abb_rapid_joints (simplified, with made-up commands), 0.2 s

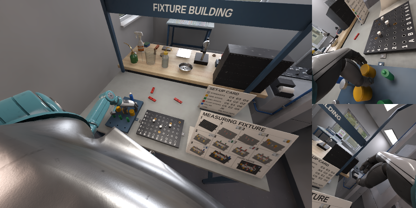R joints 28 52 -20 133 18 -72 46, 499 -276 448, 57 0 -83, 83 0 57, 26, tips 15 26 125, 24 67 125, 6 67 126. L joints -6 24 26 82 57 -68 -64, 344 443 64, 0 0 -100, -87 50 0, 48, tips 15 -15 125, 24 -78 125, 7 -78 126. Torso joints 533. Base. Head 34 52. Camera 80 42 723, 51 35 -79, 56 -83 0
T_ROB_R: MoveAbsJ [28.0,51.6,-19.7,133.4,17.8,-72.1,46.5], v10, fine, tool0;
T_ROB_R: g_MoveTo 25.8;
T_ROB_R: Set_thumb [15.3,26.3,124.5];
T_ROB_R: Set_index [24.1,66.8,125.3];
T_ROB_R: Set_middle [5.9,67.4,125.5];
T_ROB_L: MoveAbsJ [-5.9,23.6,25.8,82.1,57.1,-67.8,-64.0], v10, fine, tool0;
T_ROB_L: g_MoveTo 48.0;
T_ROB_L: Set_thumb [15.2,-15.1,124.6];
T_ROB_L: Set_index [23.8,-78.2,125.2];
T_ROB_L: Set_middle [6.6,-77.9,125.5];
Set_torso [533.2];
Set_base [0.0,0.0,0.0];
Set_head [34.1,52.0];

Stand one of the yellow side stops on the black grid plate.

T_ROB_R: Set_thumb [15.5,26.4,124.5];
T_ROB_R: Set_index [24.1,66.9,125.3];
T_ROB_R: Set_middle [5.9,67.5,125.5];
T_ROB_L: g_MoveTo 37.7;
T_ROB_L: Set_thumb [15.3,-22.1,124.5];
T_ROB_L: Set_index [23.8,-73.2,125.2];
T_ROB_L: Set_middle [6.6,-72.9,125.5];
Set_base [0.2,-0.2,0.0];
